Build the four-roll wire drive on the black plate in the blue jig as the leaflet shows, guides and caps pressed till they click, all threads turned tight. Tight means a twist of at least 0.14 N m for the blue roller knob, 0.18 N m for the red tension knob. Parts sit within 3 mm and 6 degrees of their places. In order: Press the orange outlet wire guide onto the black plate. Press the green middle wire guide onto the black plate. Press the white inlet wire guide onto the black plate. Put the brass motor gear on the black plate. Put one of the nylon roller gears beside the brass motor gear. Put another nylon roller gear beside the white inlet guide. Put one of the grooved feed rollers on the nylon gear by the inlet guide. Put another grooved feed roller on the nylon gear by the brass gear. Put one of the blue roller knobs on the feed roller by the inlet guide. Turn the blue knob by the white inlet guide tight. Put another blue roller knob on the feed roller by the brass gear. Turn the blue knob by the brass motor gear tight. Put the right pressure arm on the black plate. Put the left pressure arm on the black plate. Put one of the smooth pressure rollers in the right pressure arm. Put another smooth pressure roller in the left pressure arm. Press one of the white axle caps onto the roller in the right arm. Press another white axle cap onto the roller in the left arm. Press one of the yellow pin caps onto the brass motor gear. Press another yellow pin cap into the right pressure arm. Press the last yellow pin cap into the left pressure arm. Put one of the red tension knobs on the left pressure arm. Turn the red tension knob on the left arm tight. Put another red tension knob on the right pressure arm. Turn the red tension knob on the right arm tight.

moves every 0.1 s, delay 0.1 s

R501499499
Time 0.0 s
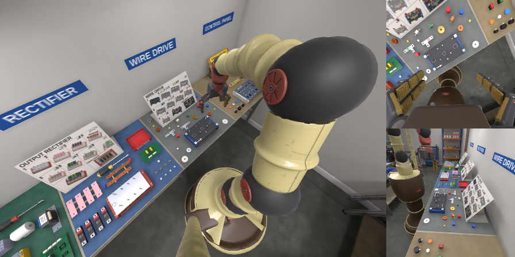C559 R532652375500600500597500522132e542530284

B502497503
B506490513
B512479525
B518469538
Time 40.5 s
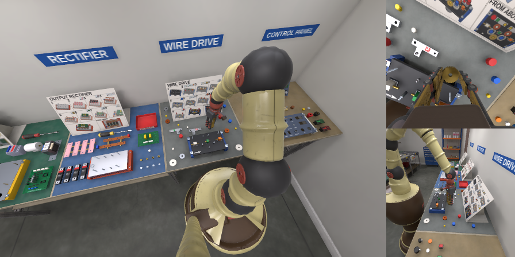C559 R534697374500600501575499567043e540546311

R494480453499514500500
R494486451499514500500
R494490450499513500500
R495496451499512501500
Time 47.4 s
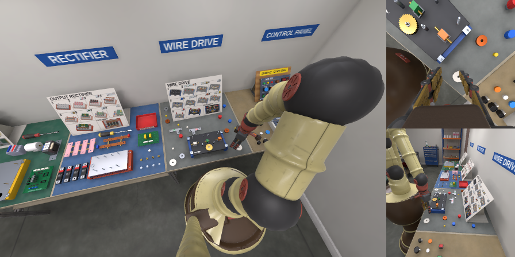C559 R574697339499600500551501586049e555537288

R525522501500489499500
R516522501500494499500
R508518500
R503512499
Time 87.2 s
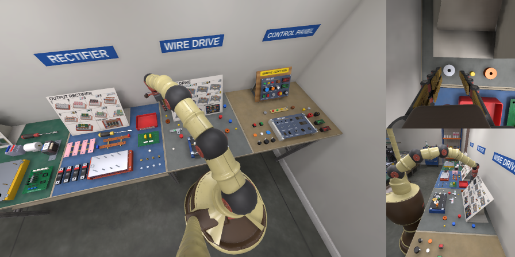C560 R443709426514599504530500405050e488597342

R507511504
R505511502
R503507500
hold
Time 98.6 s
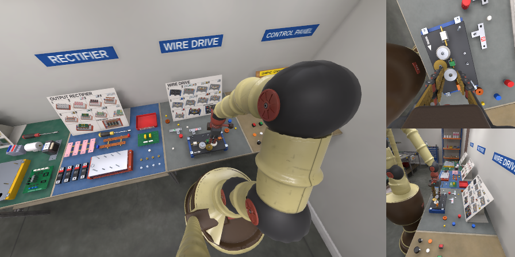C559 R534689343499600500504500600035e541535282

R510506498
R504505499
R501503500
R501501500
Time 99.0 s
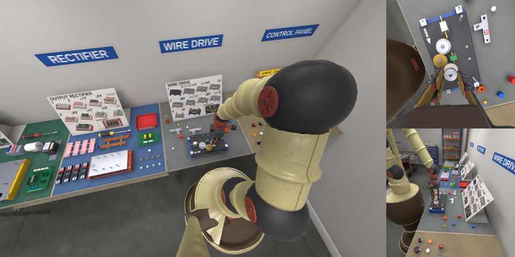C559 R537692342500600499504501600035e542536284

hold
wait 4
R500499499
hold
hold
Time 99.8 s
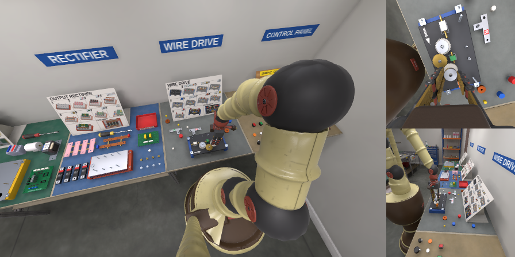C559 R537692342500600500505500600035e542536284

hold
R501500499
R501502500
R501503500
R501503500
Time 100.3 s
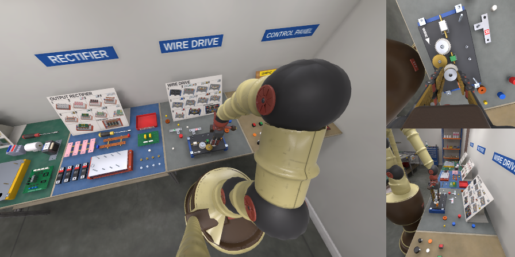C559 R537694342500600500505500600035e542536285

R501503499
R501503498
R501503498
hold
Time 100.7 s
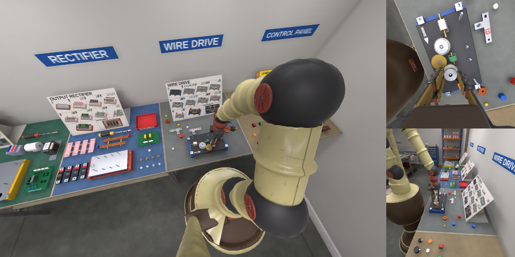C559 R537695342500600500505500600035e542537287

R501500499
hold
R500499499
hold
R499500499
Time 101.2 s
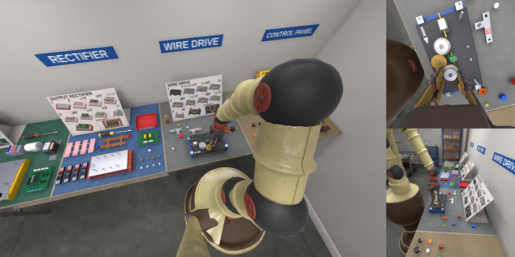C559 R537696342500600500505500600035e542537287

hold
R500500499
hold
R501499499
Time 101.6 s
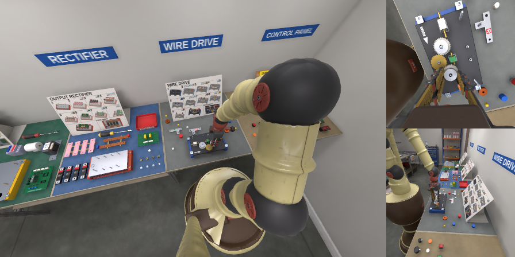C559 R537696342500600500505500600035e542538288

hold
R501499499
R501500499
hold
R500500499
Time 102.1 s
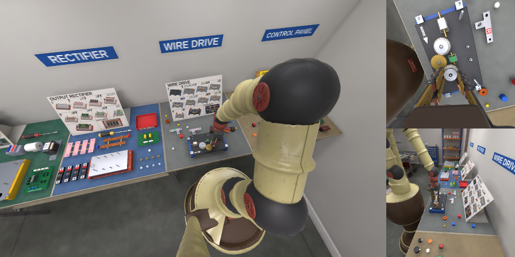C559 R537697342500600500505500600035e542538288

R500501499
R501503499
R501503499
R501503499
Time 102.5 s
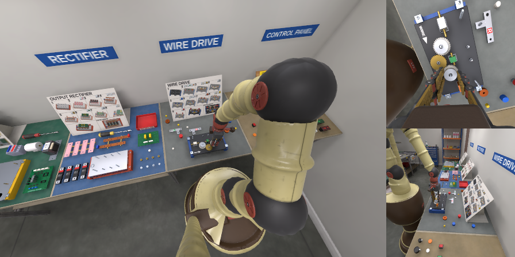C559 R537698342500600500505500600035e542538289

R500502499
hold
R501501499500500500500
hold
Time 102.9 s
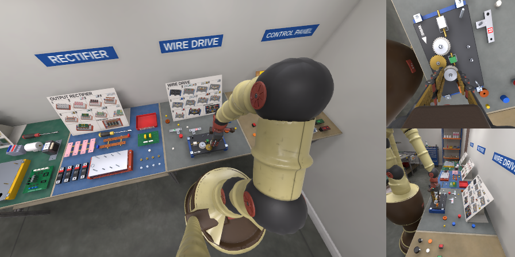C559 R537699343500600500505500600035e542539290

hold
R501498499
hold
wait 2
R500499499500500500510
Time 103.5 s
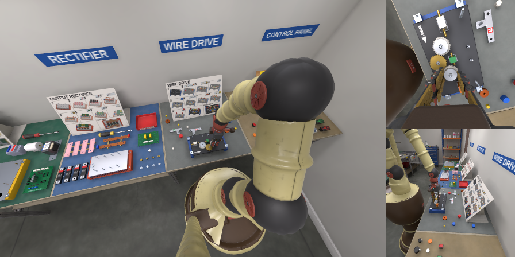C559 R537699342500600500505500600035e542539290

hold
hold
hold
hold
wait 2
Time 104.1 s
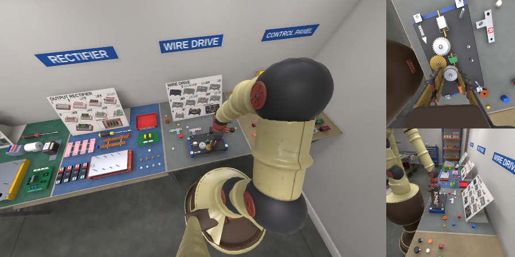C559 R537699342500600500505500600042e542539290

hold
R502494500
R503484501
R507476507500502500500
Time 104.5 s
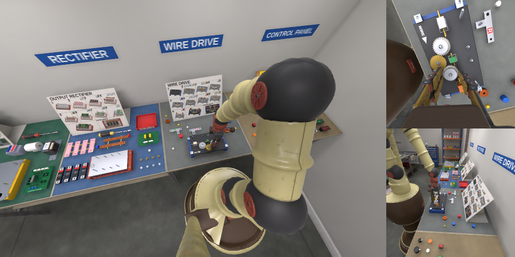C559 R537698342500600500505500600045e542539289

R514474518501504500500
R522479529500506500500
R528487539500509500500
R532496543499511500500
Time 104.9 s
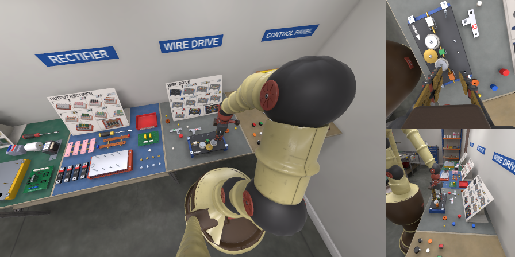C559 R544688352500600500511500599045e544536287

R534502544500511500500
R534506544501512499500
R533510543501512499500
R532513542501512499500
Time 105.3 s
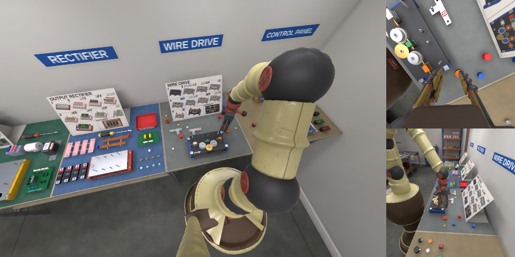C559 R557690370500600500528501596045e549540300

R531516542501511499500
R529518540501510499500
R526520535501508499500
R521521528501506499500
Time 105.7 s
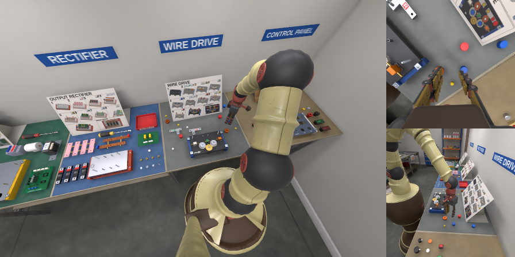C559 R570698387499600499542501591045e555550316

R515520520
R509517513502501499500
R504512506
R501507501
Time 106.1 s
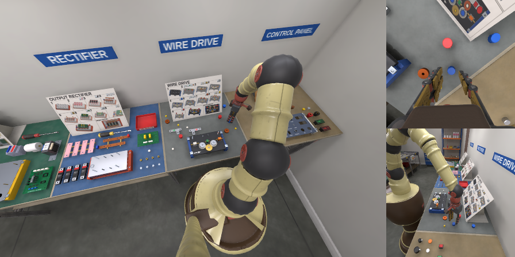C560 R576706395500600500546500589045e560558325

R500502500
hold
hold
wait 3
R498498498
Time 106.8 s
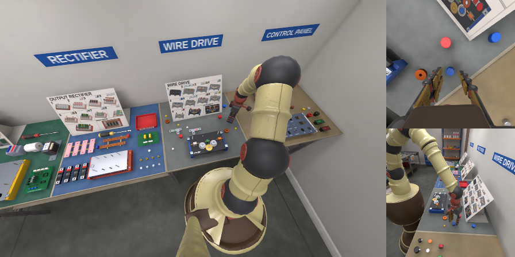C559 R576708396500600500546500589045e560559327

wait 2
R499498499
hold
R499501499500500500494
R499509498
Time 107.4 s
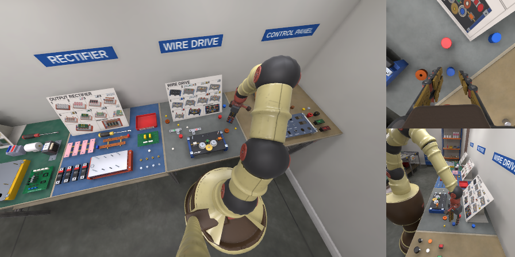C559 R576707395500600500546500589045e560559327

R499514498
R499512499
R499506499500501500500
R499501498
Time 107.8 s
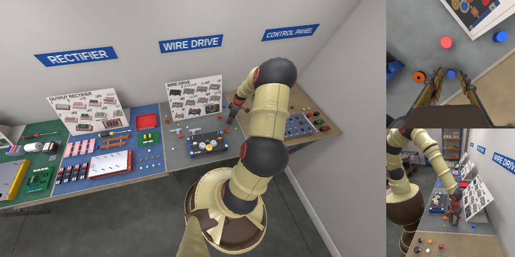C559 R576712395500600500546500589039e561562329

R499499498500500500500
hold
hold
hold
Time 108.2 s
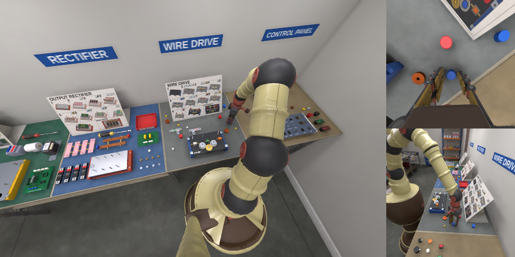C559 R576713395500600500546500589039e561563330

hold
R500498499500500500476
hold
hold
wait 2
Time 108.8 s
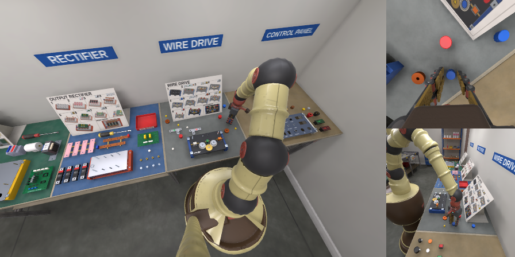C559 R576713395500600500546500589033e561563330

hold
hold
hold
hold
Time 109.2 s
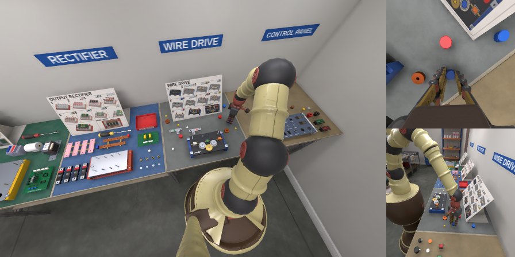C559 R576713395500600500546500589025e561563330

hold
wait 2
R497486497
R494473494
R486464486
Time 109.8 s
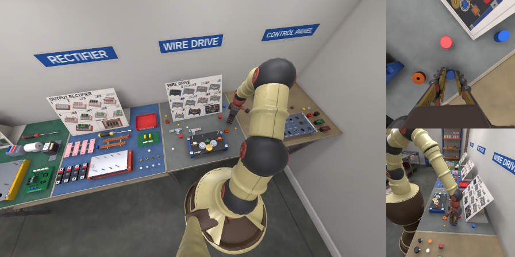C560 R575712395500600499546501589024e560562328

R477464476
R470468469
R466473466
R464478464
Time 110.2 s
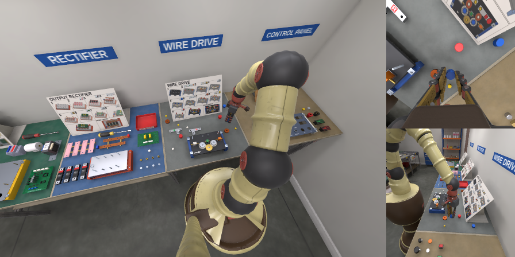C559 R567698387500600501546499589024e555550316

R464481464
R463484463
R462485462
R462487461
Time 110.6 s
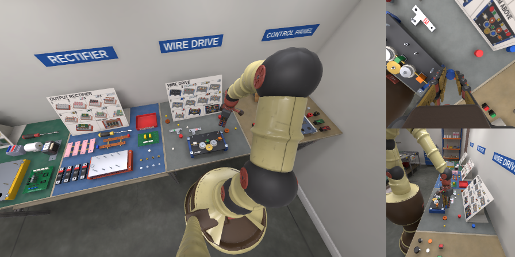C559 R552690372501600501547499589024e547542302

R462489461
R462492461
R463494462
R464497463
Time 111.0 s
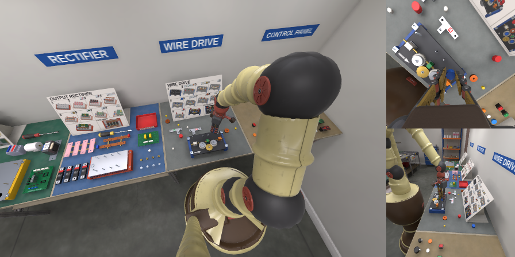C559 R537685357501600501547499588024e542536288

R466500465
R470504469
R476507475
R484509484
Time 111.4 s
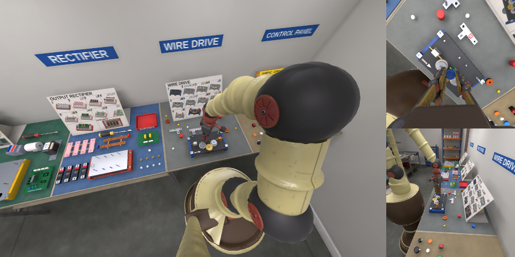C559 R522686343501600501547499589024e539534280

R492511490
R497510495
R500506498
R501502500
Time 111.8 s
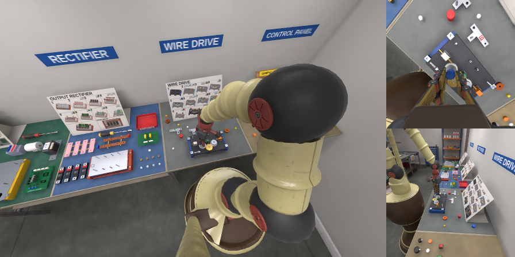C559 R517690338500600500546500589024e537535281

R501501499
hold
hold
R501499500
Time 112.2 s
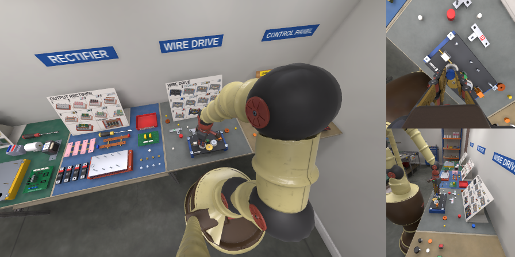C559 R517691338500600500546500589024e536536282

hold
hold
hold
R502499499
R503499499
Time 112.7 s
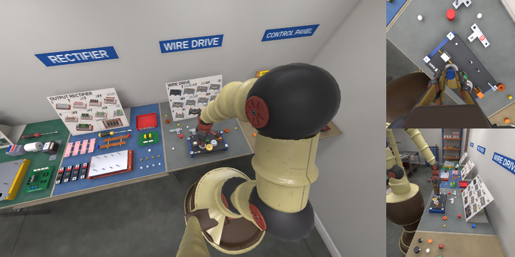C559 R517692338500600500546500589024e536536282

hold
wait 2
R501499499
R502501500
R502503500
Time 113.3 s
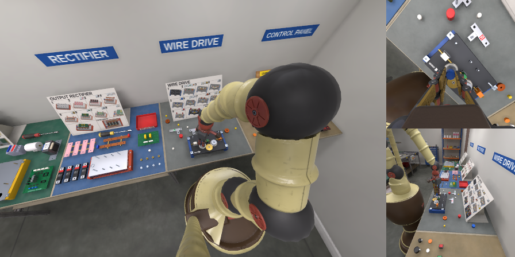C559 R518692338500600500546500589024e536536282

R501503500
R501503499
R501503499
hold
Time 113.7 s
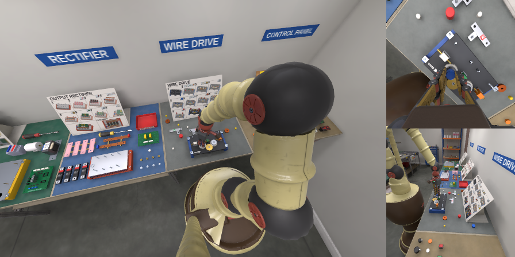C559 R518694338500600500546500589024e536537284

R501501499
hold
hold
R501499500
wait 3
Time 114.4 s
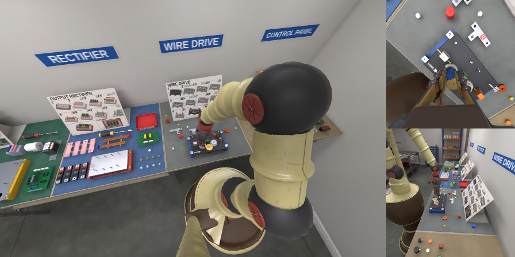C559 R518694339500600500546500589024e536537284

R501499499
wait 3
R501500499500514500504
R501501499500528500500
R501501499500542500500
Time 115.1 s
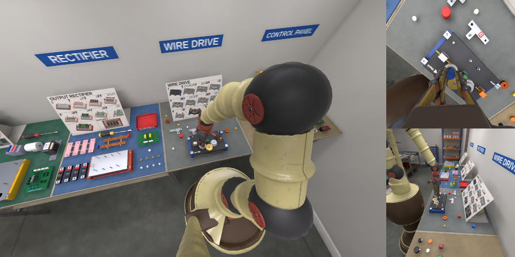C559 R518694339500600500558500582024e536537284

R502501499500551500500
R502501499500555500500
R502501499500555500500
R502501499500555500500
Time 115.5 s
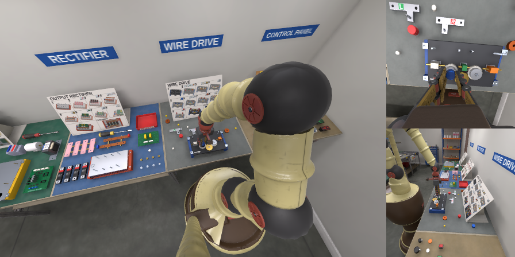C559 R518694339500600500597500524024e536537284

R502501499500556500500
R502501499500556500500
R502501499501556500500
R502501499501556500500
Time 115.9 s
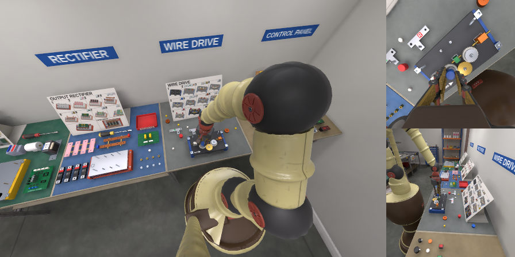C559 R518694339500600500585500447024e536537284

R502501499500556500500
R502501499500556500500
R502501499500556500500
R502501499500556500500
